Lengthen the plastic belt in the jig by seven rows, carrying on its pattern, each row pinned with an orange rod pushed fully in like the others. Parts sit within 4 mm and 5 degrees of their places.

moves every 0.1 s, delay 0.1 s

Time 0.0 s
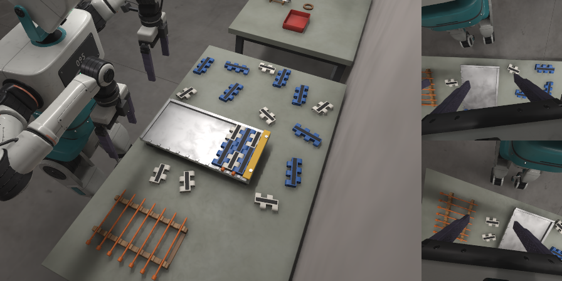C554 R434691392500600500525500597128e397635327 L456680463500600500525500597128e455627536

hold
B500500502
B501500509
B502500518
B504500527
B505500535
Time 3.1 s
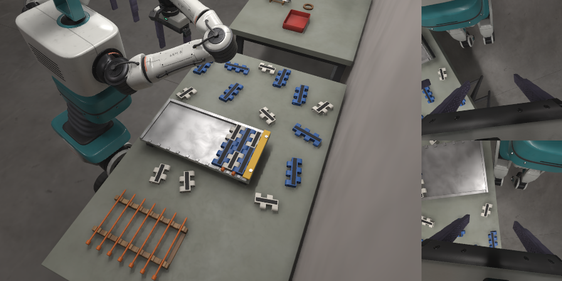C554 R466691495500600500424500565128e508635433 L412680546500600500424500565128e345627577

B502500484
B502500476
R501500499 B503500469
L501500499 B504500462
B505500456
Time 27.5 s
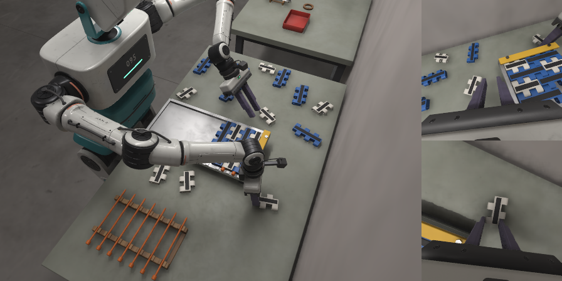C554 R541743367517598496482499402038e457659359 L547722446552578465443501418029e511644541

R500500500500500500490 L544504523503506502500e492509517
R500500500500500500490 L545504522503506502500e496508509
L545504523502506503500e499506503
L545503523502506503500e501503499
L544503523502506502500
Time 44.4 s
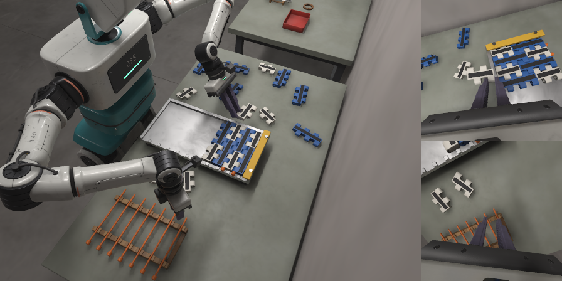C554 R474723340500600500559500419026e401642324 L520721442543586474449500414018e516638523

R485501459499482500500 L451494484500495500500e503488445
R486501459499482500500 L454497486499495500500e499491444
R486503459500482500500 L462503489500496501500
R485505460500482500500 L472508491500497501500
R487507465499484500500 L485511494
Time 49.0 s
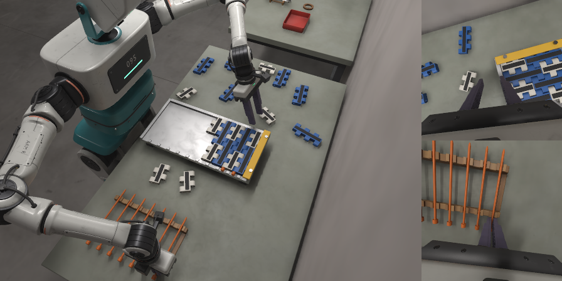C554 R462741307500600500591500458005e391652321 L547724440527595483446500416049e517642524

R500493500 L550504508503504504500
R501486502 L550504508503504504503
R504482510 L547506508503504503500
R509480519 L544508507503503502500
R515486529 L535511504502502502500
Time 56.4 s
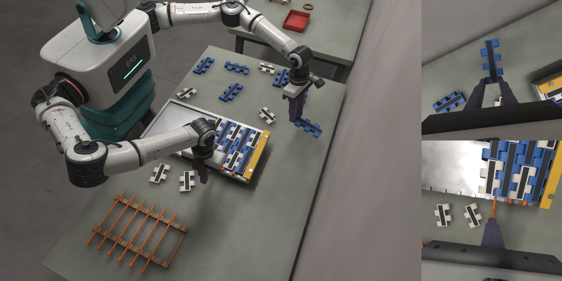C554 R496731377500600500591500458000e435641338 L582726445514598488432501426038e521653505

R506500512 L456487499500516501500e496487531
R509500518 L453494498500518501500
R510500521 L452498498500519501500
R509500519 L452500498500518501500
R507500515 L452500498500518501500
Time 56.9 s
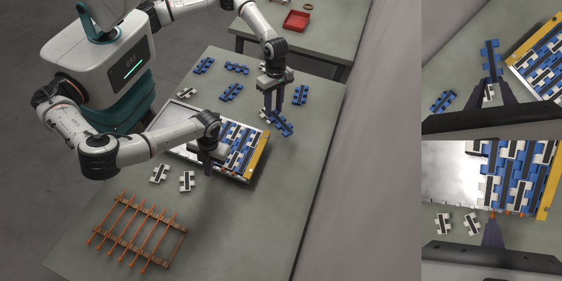C554 R499731385500600500591500458000e440642342 L558721444510598485412501452038e519646520

R505500509 L452500498500519501500
R502500504 L452500498500519501500
L452500498501518501500
R500500501 L453500498501518501500e498496504
R498499496 L453500498500518501500e498494503
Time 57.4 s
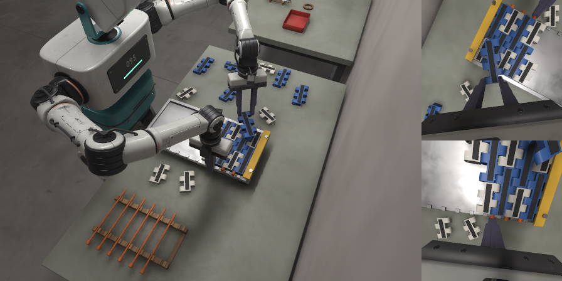C554 R501731388500600500591500458000e443642345 L532721442504598483401501485038e517645527

R494497489 L452500498500518501500
R491497484 L452499497500518501500
R489499482500500500510 L452500497500518501500
R484499475500500500507 L453501498500518501500
R479498466500500500508 L454502499500518501500
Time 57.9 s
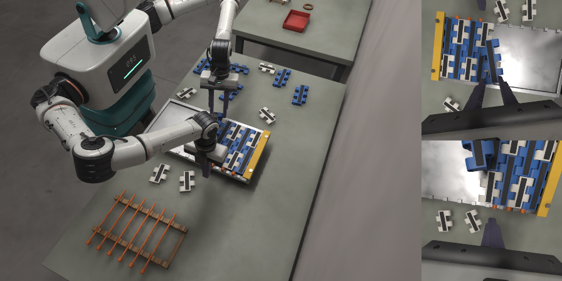C554 R497730381500600500591500458001e438641340 L505721441498599483402501519038e517643527

R475497460e466498479 L458505498500517501500
R473497458e462498480 L465509498500514501500
R472497457500500501506e460501481 L478513499500508501500
R472497457500500501506e459504483 L491515500500503500500
R472498457e460505486 L498515500
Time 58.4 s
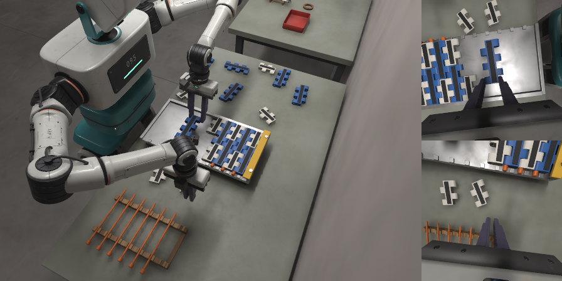C554 R483728358500600500591500458012e418641329 L487725440493599484409500542038e518644520

R472498457499501500503e460506489 L499514500
R472497456e461506492 L500511500
R472497456500500501503 L501506500
R472497457 L500503500
R472498457499500501503 L500501500
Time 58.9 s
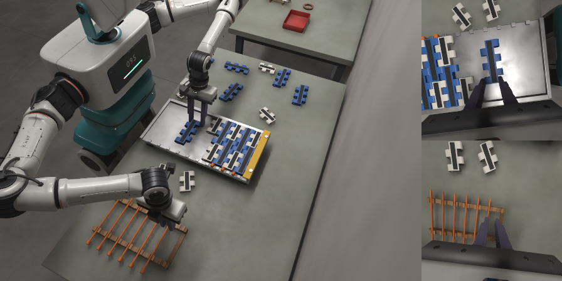C554 R467727333501600501590500457018e396645322 L487731440493599484409500543038e519647518

R473499459
R476500462
R481503469
R486507478
R492508488
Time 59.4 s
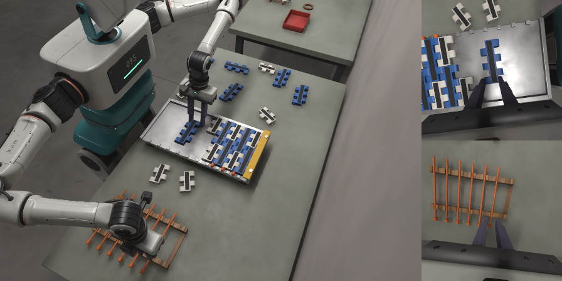C554 R455727313500600500590500457021e381651322 L487731440493598484409500542038e519647519

R498508496500500500500 L500500500500500500518
hold
hold
hold
R500500500
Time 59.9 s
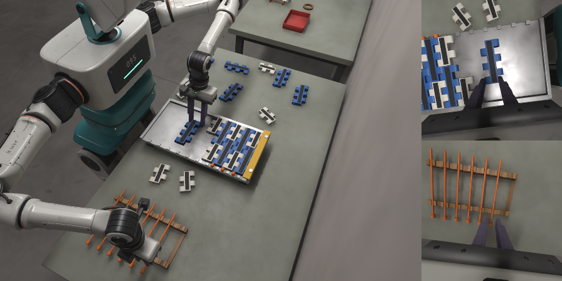C554 R453730311500600500590500457021e380652322 L487731440493598484409500542048e519647519

hold
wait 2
L500492500
L500484500500499500497e498490503
L498480499501495500500e497485498
L496481497502490501500
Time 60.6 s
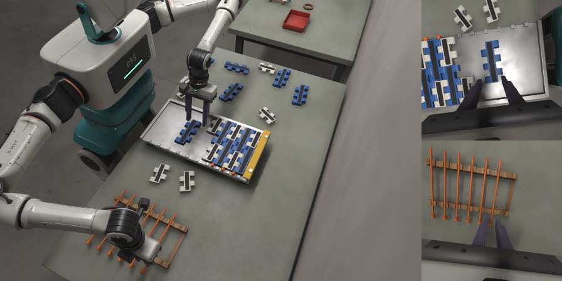C554 R454730311500600500590500457021e380652322 L487728440493598484409500542056e519645519

L495485496502485501500
L495490496502483501496
L494494496502483501500
L494495496502483501500
L495495496502482501500
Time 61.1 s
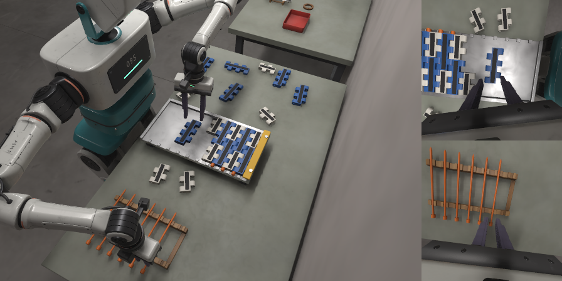C554 R453730311500600500590500457021e380652322 L484720438496599486401498513050e518638514

L495496496502482500495
L494497496502483500500
L494497495502483501500e497490487
L495497495502482501500
L494497496502482501495
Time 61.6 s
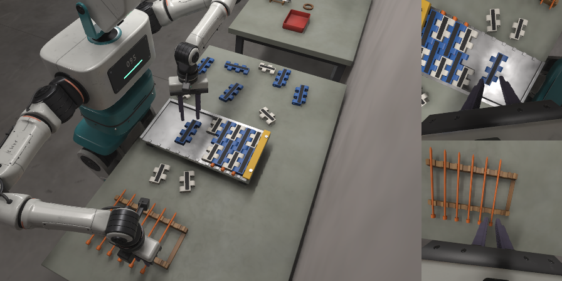C554 R453730311500600500590500457021e380652322 L481718435499599489402497478045e516633506

L494498496502483501500
L494498496502483501500
L494498496502483501500
L495498496502483500496
L495498496502482500500
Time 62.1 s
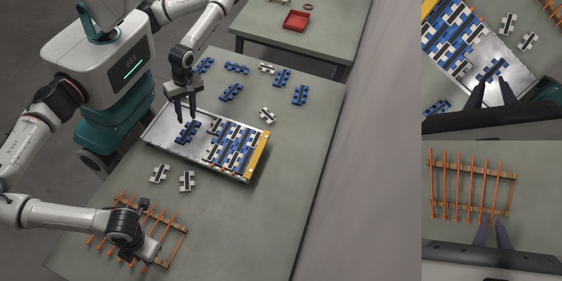C554 R453730311500600500590500457021e380652322 L478717434500600493414497450040e515631501

L494498496502482501500
L494499496502483501500
L494500496501483501495
L494501496502483501500
L495502495502483501500e494493488
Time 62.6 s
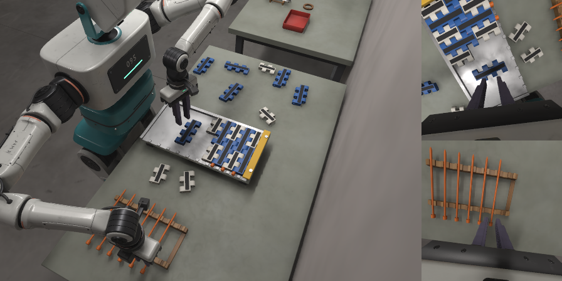C554 R453730311500600500590500457021e380652322 L475716431500600497438498422031e513627493

L495505496502484500500e495494488
L495508497501487500500
L498509498500492500500
L500509500
L500506500
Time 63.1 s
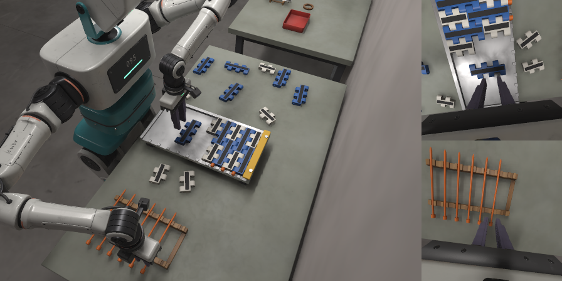C554 R453730311500600500590500457021e380652322 L473720429501600500457500410031e511626488

hold
L500500500
hold
R500501500 L500501500
R499508499 L499507499
R499515498500499500500 L499515499
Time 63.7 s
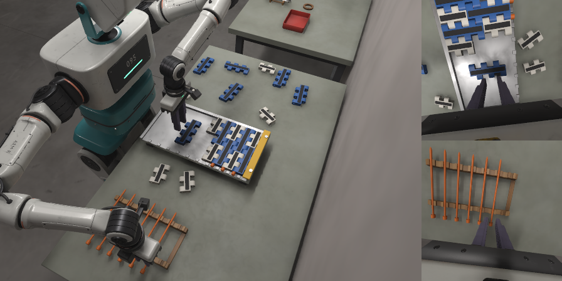C554 R454730311500600500590500457021e380652322 L473721429500600500458500409031e512627488

R499519499 L499519499
R500519500 L500520499
R500515500 L500516500
R500510500 L500510500
R500505500 L500505500
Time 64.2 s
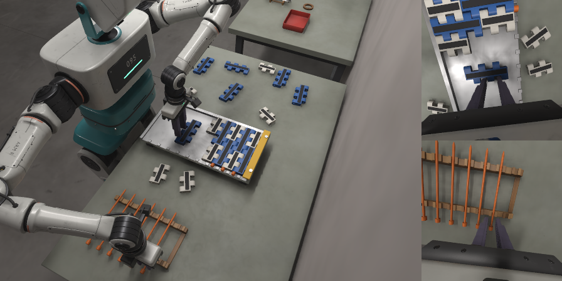C554 R453739311500600500591500458021e381654322 L472730429500600500458500409031e512632484

hold
hold
R500500500500500500479 L500500500500500500469
hold
hold
hold
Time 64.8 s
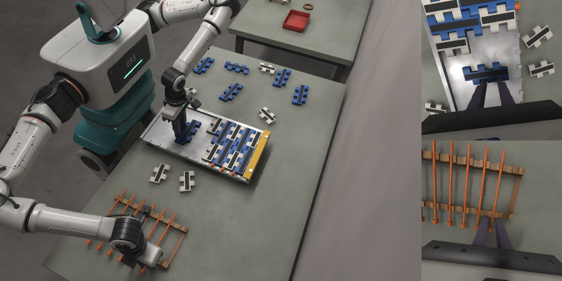C554 R453741311500600500591500458020e381654322 L472732429500600500457500409019e513632484

hold
hold
hold
hold
R500493500 L501493499
R501486502 L503485497
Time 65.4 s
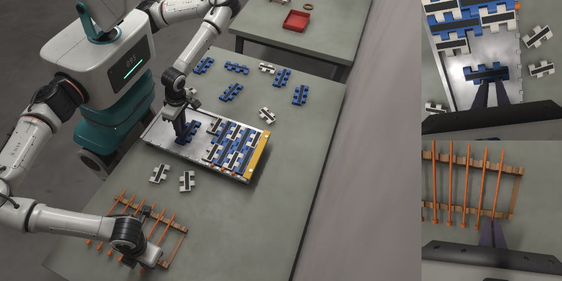C554 R453740311500600500591500458004e381654322 L472732429500600500457500409019e513632484

R504481510 L511479490
R509480519 L519477481
R515486529 L526482474
R519493537 L529489471
R521498541 L523500477500500500500
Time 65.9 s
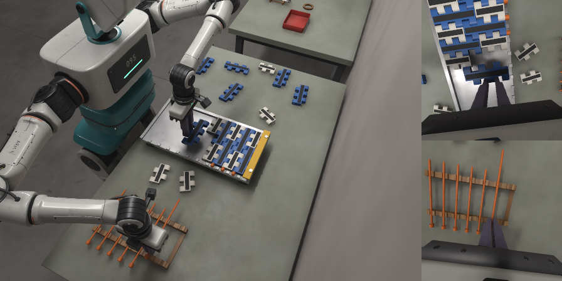C554 R458732321500600500591500458004e383652322 L482721420500600500458500409019e512630485

R522499543 L515508485
R521500543501501500500e528492501 L508511493
R520500542e530490503 L502510498
R518500537
R515500531
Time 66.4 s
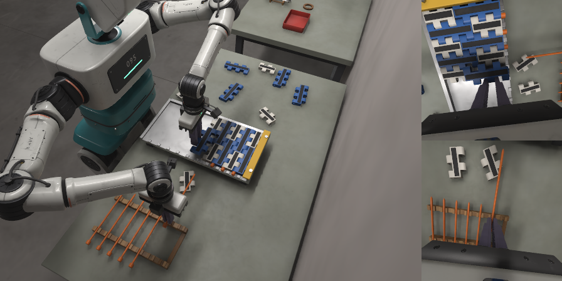C554 R469731345499600500590500457004e398648322 L488725414500600500458500409019e512634481

R511500523 L500500500
R508500515
R504500508
hold
hold
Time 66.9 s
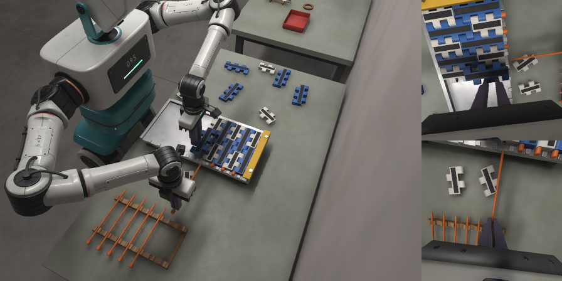C554 R474731354500600500591500457004e407646324 L488725414500600500458500409019e512635481

hold
L497502501500501500500
L494504503
L495507503500501500500
L498508501e499500497
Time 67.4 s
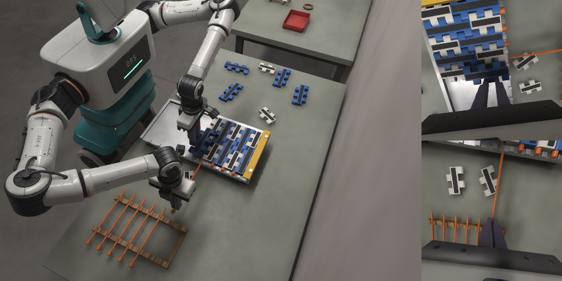C554 R474731354500600500590500457004e407646324 L486727415500600500457500410019e513635481

L500505501
L502502500
L504502499
L506503498
L507505497
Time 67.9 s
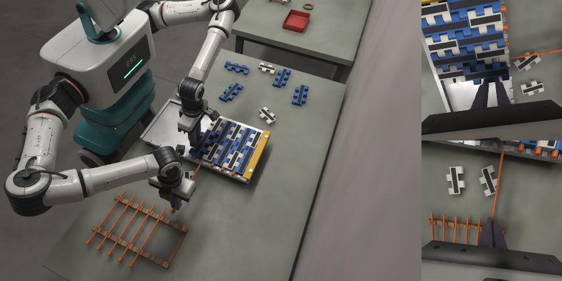C554 R473731354500600500590500457004e407646324 L487729415500600500456500410019e513635481

L506506497
L503505498
L500504499500500500510
hold
L500500500
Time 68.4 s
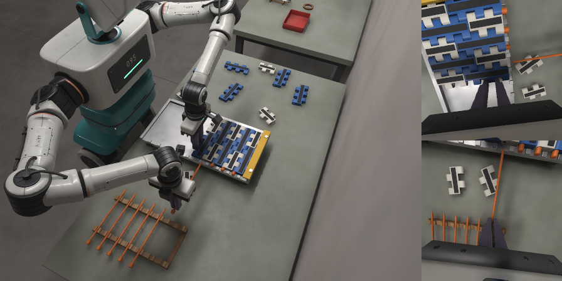C554 R473731354500600500590500457004e407646324 L489732414500600500456500410019e513637480

hold
hold
hold
L500492500
L502483501
L510479508
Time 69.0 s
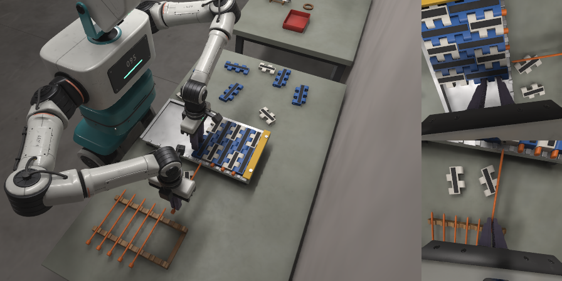C554 R474731354500600500590500457004e407646324 L489729414500600500456500410029e513637480

L520479515500499499500
L531486523
L539495528500499499500
L542501531500499499500
L543502531500498499500
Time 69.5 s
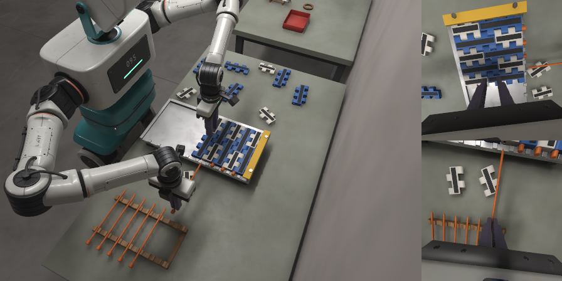C554 R474731354500600500590500457004e407646324 L507722427502600499458500409029e516634499

L543502532
L543502532500499499500
L543503532500499499500e500505532
L543503531500498498500e498503529
L543502531500498498500e498506526
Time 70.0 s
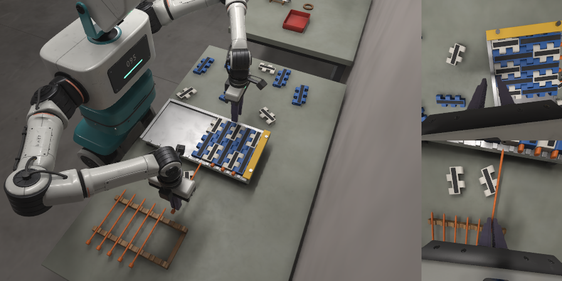C554 R474731354500600500590500457004e407646324 L528723443502600499460500408029e517637515

L544502531500498499500e498507523
L544502532500499499500
L543502531500499498500
L543502531500498498500
L543502531
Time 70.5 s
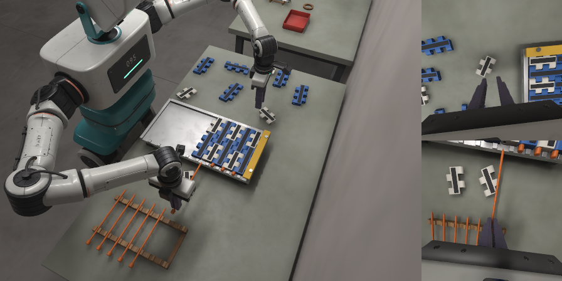C554 R474731354500600500590500457004e407646324 L552724461505600498463500407029e516641527

L543503531500498499500
L543502531499498498500
L543502531
L543503531500499498500
L540504529500498498500
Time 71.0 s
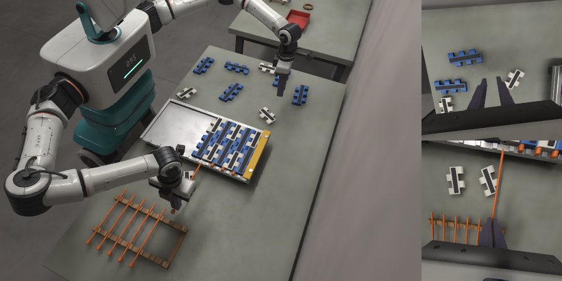C554 R473731354500600500590500457004e407646324 L575726479506600497465499406029e516646531

L537506525
L529510519
L521513513500499498500
L512513506
L505510501
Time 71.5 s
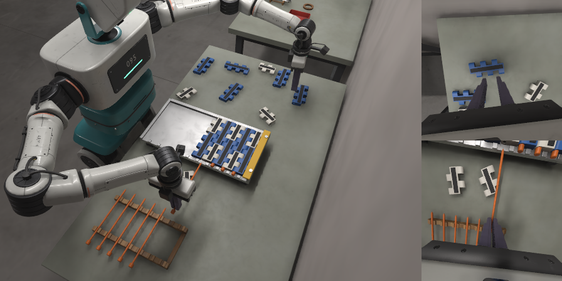C554 R474731354500600500590500457004e407646324 L591731490508600497468499405029e519652525

L501505499
L500502500
hold
hold
R501501501 L501508500
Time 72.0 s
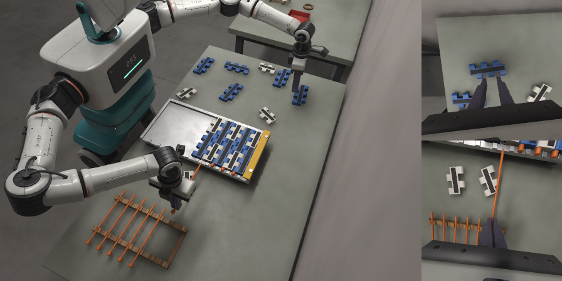C554 R474731354500600500590500457004e407646324 L592733490508600497468500405029e519654524

R502501503 L501515499
R504500507 L501520499
R505500510 L501520499
R505500511 L502516500
R504500509 L501510500
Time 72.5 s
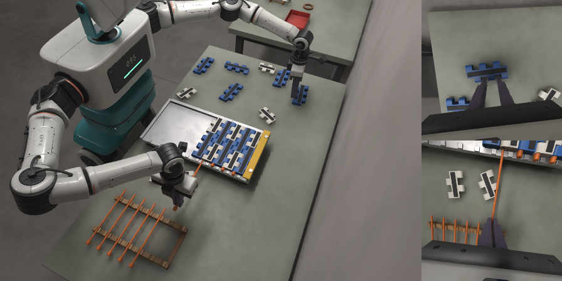C554 R475732357500600500591500457004e409646325 L592742490508600497468500405029e520658522

R503500506 L500505499
R501500502
hold
L500500501500500500471
hold
hold
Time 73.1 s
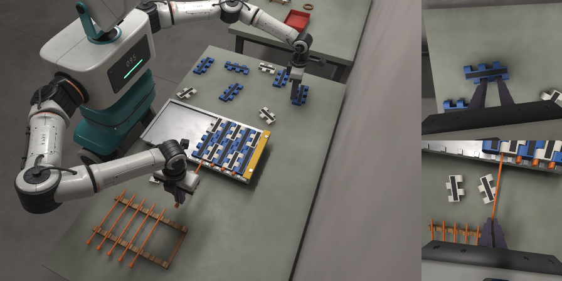C554 R476732359500600500590500457004e412646325 L592744490509600497468500405029e520660522

hold
hold
hold
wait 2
R503500506 L498492498e500492500
R507500513 L493484496
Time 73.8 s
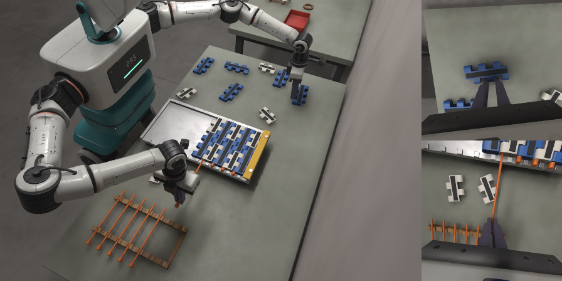C554 R476732359500600500590500457004e412646325 L592744490509600497468500405018e520660522

R510500521e520494508 L482480491
R512500527 L470480486500501501500
R514499530 L461483482500502501500
R515500530500500499500 L455488478
R515500530 L453491477500501501500
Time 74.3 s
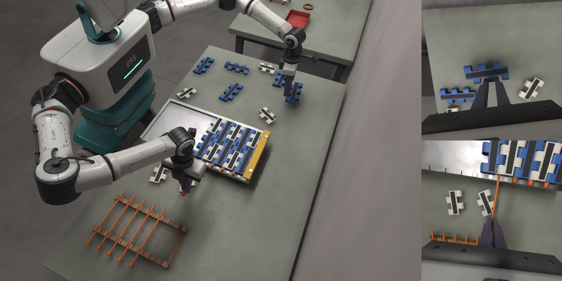C554 R482731371499600500590501457004e423644330 L580734484509600497466500406018e517650531

R514500530 L453492477500502501500
R514500529 L453492477
R514500528 L452492476500501501500
R511500523 L452492476500502501500e498489499
R508500516500500500515 L453492477e499488496
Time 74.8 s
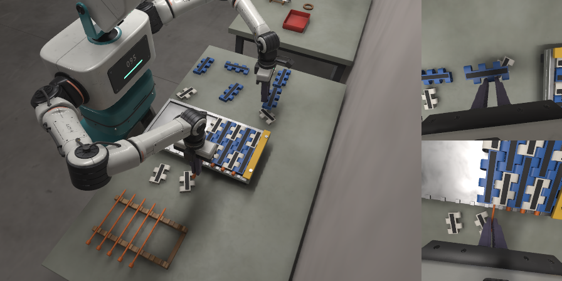C554 R490732388500600500590500457004e436644338 L554730471509600497464500407018e513645537

R504500508 L453492477500501501500e501490491
L452492476500502501500e502490488
L452492476
L453492477500501500500
L453492477500501500500
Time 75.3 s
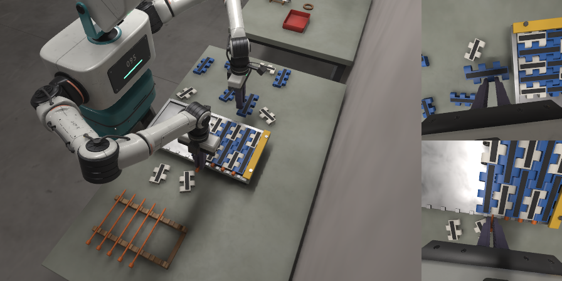C554 R492731392500600500590500457019e440644341 L528725457508600497461500408018e514639532

R500500499 L453492477500502501500
R497500494 L453492477e502486470
R494499489 L453492477500502501500e500485467
R491499483 L455494478e499488465
R489499479 L459497480e498490465
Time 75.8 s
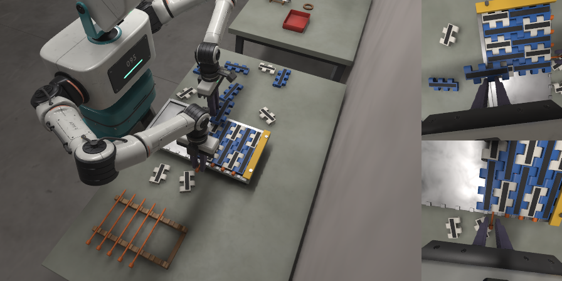C554 R490731389500600500590500457019e436644338 L500721443509600497458501409018e515630512

R491499481 L468503484499501501500
R494499486 L477509488
R497500493 L488511494
L496510498
hold
